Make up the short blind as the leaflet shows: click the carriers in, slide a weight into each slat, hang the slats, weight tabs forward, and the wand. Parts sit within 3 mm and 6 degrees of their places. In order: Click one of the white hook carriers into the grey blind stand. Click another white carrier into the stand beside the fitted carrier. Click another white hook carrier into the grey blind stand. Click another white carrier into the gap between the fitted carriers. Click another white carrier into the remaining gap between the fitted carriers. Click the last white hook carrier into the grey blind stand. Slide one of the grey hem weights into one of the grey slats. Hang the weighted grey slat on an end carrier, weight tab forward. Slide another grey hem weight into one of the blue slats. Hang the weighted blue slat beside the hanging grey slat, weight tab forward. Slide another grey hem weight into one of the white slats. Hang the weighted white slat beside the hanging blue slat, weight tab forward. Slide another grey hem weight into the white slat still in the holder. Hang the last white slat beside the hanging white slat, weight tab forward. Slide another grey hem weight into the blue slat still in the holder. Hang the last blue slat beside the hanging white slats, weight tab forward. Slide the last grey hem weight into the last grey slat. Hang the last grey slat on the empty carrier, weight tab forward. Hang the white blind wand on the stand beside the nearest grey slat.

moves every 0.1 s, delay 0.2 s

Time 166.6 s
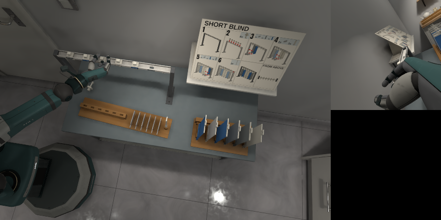C575 R433732372513520597599505486012t515528624i515566625m506544574e335707264

R506499499495500500500
R514499498490500500500
R521499497485500499500
R526500497482499499500
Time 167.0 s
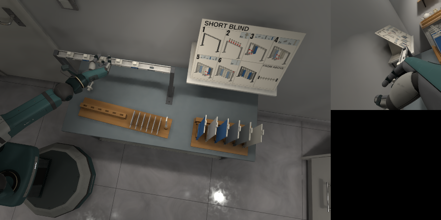C575 R435732372513527595599504485012t515528624i515566625m506544574e337708265

R525501497483499500500
R521502497485498501500
R516502497488498501500
R511502497492499501500
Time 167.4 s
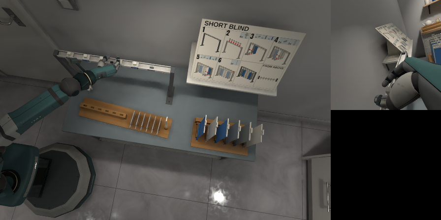C575 R445733371511549586599500487012t515528624i515566625m506544574e344714269

hold
hold
R500499499500500499500
R501500500
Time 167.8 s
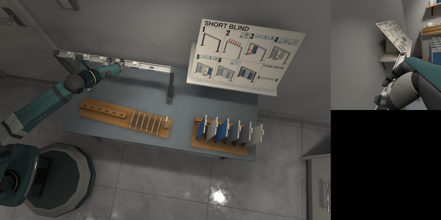C575 R448734370510556583599500488012t515528624i515566625m506544574e347717271

R501500500500500500500
hold
hold
R500505500
R500510500
